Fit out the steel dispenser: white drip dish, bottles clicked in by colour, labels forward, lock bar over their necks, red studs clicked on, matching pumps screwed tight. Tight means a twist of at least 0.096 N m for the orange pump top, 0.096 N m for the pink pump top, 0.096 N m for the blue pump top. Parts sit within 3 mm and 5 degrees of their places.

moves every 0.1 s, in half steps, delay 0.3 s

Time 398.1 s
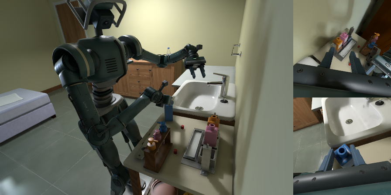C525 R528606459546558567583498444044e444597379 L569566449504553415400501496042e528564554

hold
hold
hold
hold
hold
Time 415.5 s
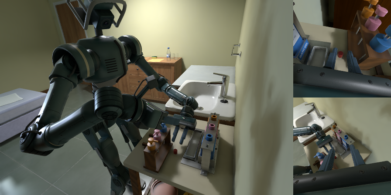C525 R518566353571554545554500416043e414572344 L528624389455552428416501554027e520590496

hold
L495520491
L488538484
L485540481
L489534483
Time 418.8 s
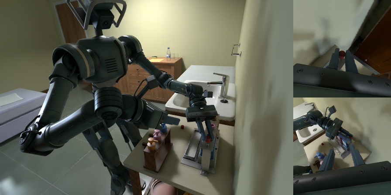C525 R518566353571554545554500416043e414572344 L552598360504551414400501496017e523578477

hold
L500504500
L500510500
L500516500e490508495
L500518500
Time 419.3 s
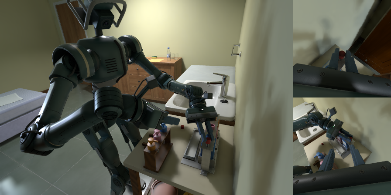C525 R518566353571554545554500416043e414572344 L552599360504552414400501496017e523578477

L500520500
L500518500
L500512500
L500506500501500501500
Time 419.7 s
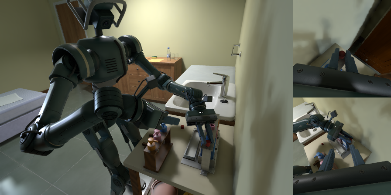C525 R518566353571554545554500416043e414572344 L552602360504552415400501496017e522579476

hold
hold
L499518501
L499528501
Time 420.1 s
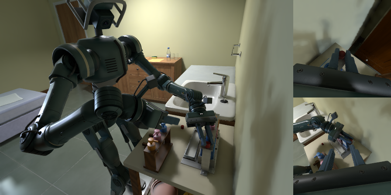C525 R518566353571554545554500416043e414572344 L552603360504551414400501496017e521580476

L500540500
L500550500
L500552503
L500550503
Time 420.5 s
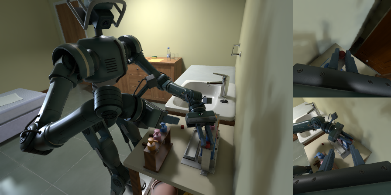C525 R517566353571554545554499416043e414572344 L552603360505549413400501496017e521580476

hold
hold
L499534501
L499522501
L499508501
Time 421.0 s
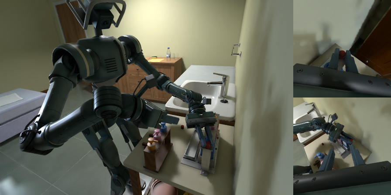C525 R517566353571554545554499416043e414572344 L552604360504548412400502496017e521580477

L499496501
L499494501
hold
hold
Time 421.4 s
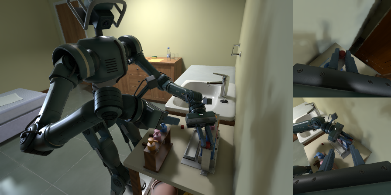C525 R518567352571554545554500416043e414572344 L552604360504551414400501496017e521580477

L499494501500500500513
hold
hold
hold
hold
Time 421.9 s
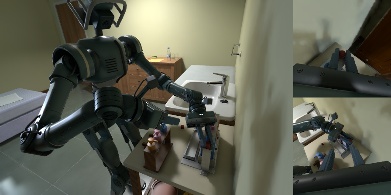C525 R518566352571554545554500416043e414572344 L552604360504552415400501495020e521580476

hold
L500474521
L498452545500498500504
L494466576501496501500
L489496597503494500500
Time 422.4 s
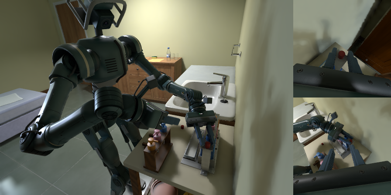C525 R518566353571554545554500416043e414572344 L552603360504552415400501495030e521579477

L488516608503494500500
L487526607503494500500e483540600
L485534606504494502500
L487540604504494502500
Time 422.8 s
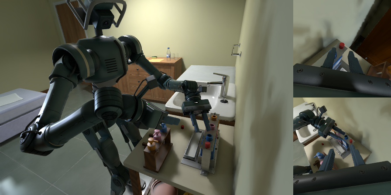C525 R518566353571554545554500416043e414572344 L551597376507553415400501492034e524585492

L487542604503494500500
L487544601503494500500
L487546601504492502500
L487548599504492502500
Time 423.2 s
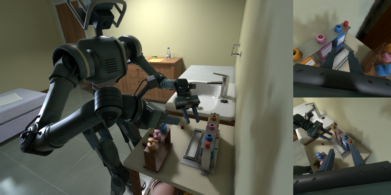C525 R518566353571554545554500416043e414572344 L548603399511555417401501488034e520592514

L486552597503494500500
L489552589503494500500
L493550558
L497542527
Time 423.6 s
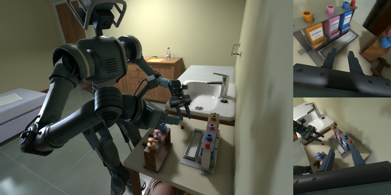C525 R518566353571554545554500416043e414572344 L544614424516557420402501482034e510591541

L500526508500498500500
hold
hold
hold
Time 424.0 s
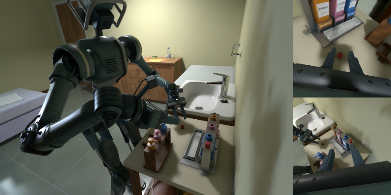C525 R518566353571554545554500416043e414572344 L543623434517558420402501480034e506590548

hold
L502520490
L504540480
L505542479
L505534482
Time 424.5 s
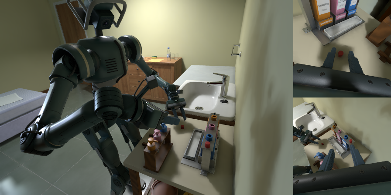C525 R518566353571554545554500416043e414572344 L543624435518558420402501479034e506590548

L503520489
L500508497503500500500
hold
L500500500500500500500
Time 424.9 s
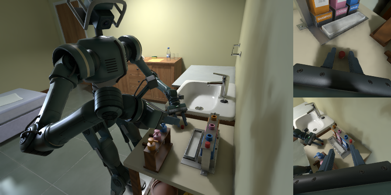C525 R518566353571554545554500416043e414572344 L544632431518558420402501479034e505593543

hold
hold
L500500500500500500475
hold
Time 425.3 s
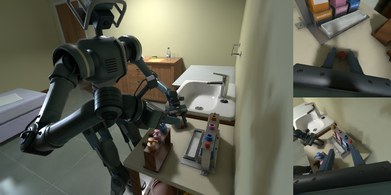C525 R518566353571554545554500416043e414572344 L544633430518558421402501479034e505593542

hold
hold
hold
hold
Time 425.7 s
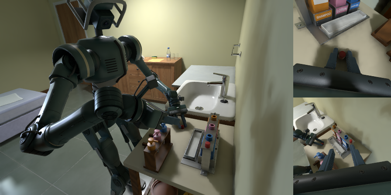C525 R518566353571554545554500416043e414572344 L544633430518558421402501479020e505593542

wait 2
L512470495
L525438488
L545422481
L559420476
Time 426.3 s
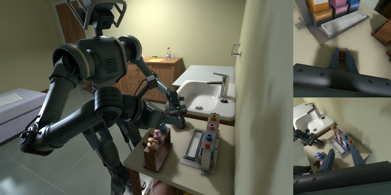C525 R518566353571554545554500416043e414572344 L545631430518558421402501479017e506593542

L565420470
L568420470
L571424471
L574428468
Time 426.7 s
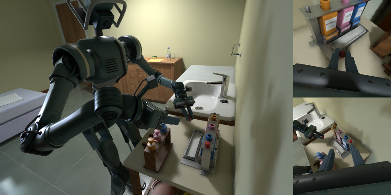C525 R518566353571554545554500416043e414572344 L555616426518558421402501479017e513590538

L577436465
L575450466
L553484475
L527518488
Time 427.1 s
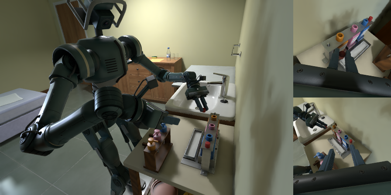C525 R518566353571554545554500416043e414572344 L571600419518558421402501479017e525585528

L510522496
L504510499
hold
hold
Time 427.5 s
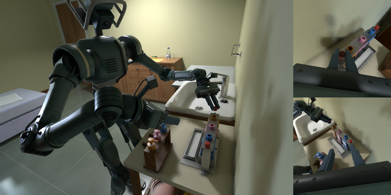C525 R518566353571554545554500416043e414572344 L581598414518558421402501479017e531581519

hold
L500504500
L499510499
L499516499
L500520500
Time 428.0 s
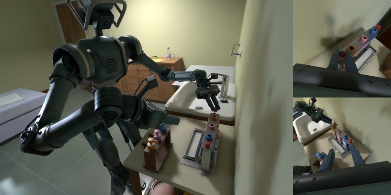C525 R518566353571554545554500416043e414572344 L581598414518558421402501478017e531581519

L500520500
L499522501
L500514500
hold
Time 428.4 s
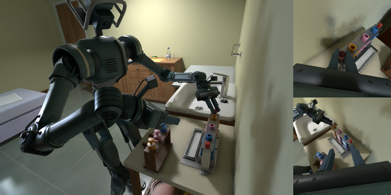C525 R518566353571554545554500416043e414572344 L581602414518558421402501478017e530582519

hold
hold
L500516500
L500528500
L500540500
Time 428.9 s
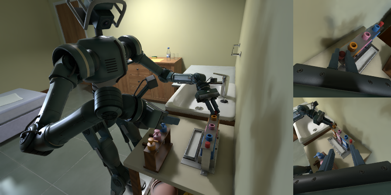C525 R518566353571554545554500416043e414572344 L581603414518558420402501478017e529582519

L499550501
L500550500
hold
hold
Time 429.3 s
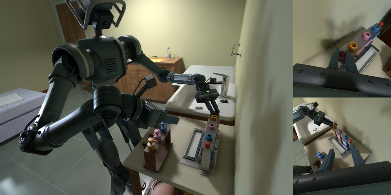C525 R517566353571553545554499416043e414572344 L581604414519555419402502478017e529583519

L499536501
L500524500
L499510499
L499498499
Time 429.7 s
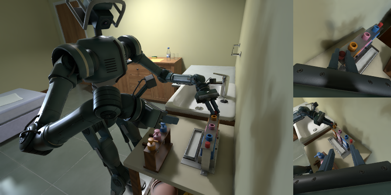C525 R517566353571553545554499416043e414572344 L581604414519555419402502478017e528583520

L499494499
L499494499501500501500
hold
hold
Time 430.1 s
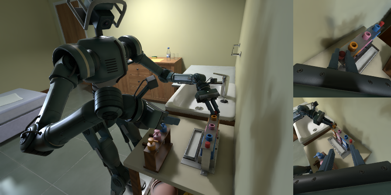C525 R518566353571554545554500416043e414572344 L581604414518558421402501478017e529583519

L499494499500500500513
hold
hold
L500504503
hold
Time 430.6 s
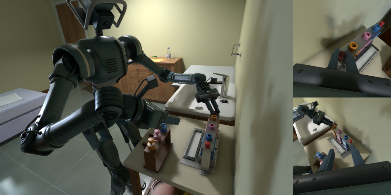C525 R518566353571554545554500416043e414572344 L581602414519558421402501478028e530582519

hold
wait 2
R500508511495510507500 L497476514
R500516524492518515503 L493450531500502500500
R500520535489524521500 L487436548497506500500
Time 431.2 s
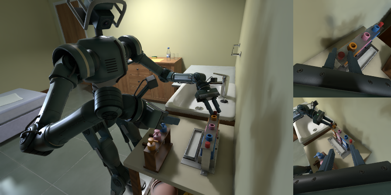C525 R518566353571554545554500416043e414572344 L581603414518558421402501478030e530582519

R500522538489526524500 L482436557497510500500
R500524538489528524500 L479436563496510498500
R498524537492528524500 L477436564496510498500
R497524538493528525500 L477438567497512500500
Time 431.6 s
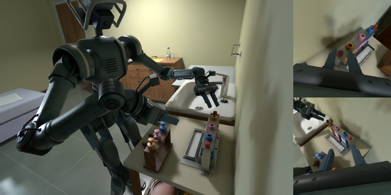C525 R518569357570563534544500410046e413570343 L579594420517558420402501480030e531580525

R495524539495528527500 L477438567497512500500
R497524541496528525500 L479440566496510501500
R495524539497528527500 L479444560496510501500
R495524539499528528500 L484456547497508500500
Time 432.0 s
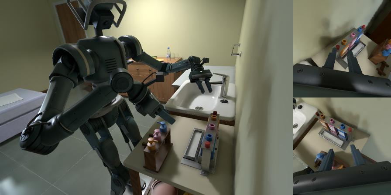C525 R517575366561578513521499402046e422569342 L574578436510555417401502489030e530572543

R497522541500528527500 L489470532500506500500
R495524542502528526500e560488510 L494484517500504500500
R495524542503528527500e555472501
R494524544503528527500e557468502
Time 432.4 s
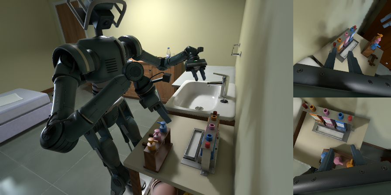C525 R516579374548588501503499400046e433570344 L570568447506553416400501494030e528568550

R494524544505528526500e552472507
R494524544507528526500e548474508
R494524544510528526500e543476509
R495526542512526525500e538476509
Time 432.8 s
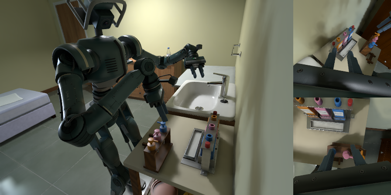C525 R515585385527596493479499402046e448565346 L569566449504553416400502496030e527566552

R495528539510526523500e532478508
R496528528508520517500e520482504
R498528515505512509500e507488499
R498518507504506504500e500488494
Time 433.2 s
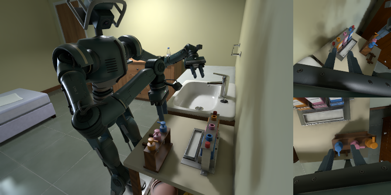C525 R514590393509599495462499408046e455561348 L569566449504553416400501496030e527566552

R499506501e500486494
Re499486493
R500500500
Re499492496
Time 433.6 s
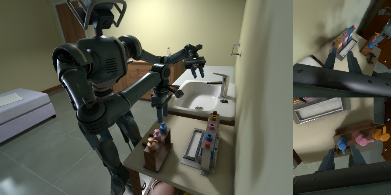C525 R513596397500600499452499413046e458556348 L569566449504553416400501496030e527566552

hold
hold
hold
R503520500
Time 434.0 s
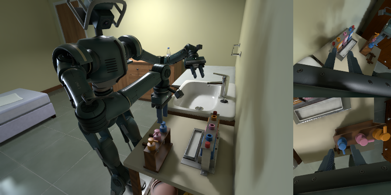C525 R513596397500600499452499412046e458555347 L569566449504553416400501496030e527566552

R503540500499498499500
R500548500
R499546499
R500542500
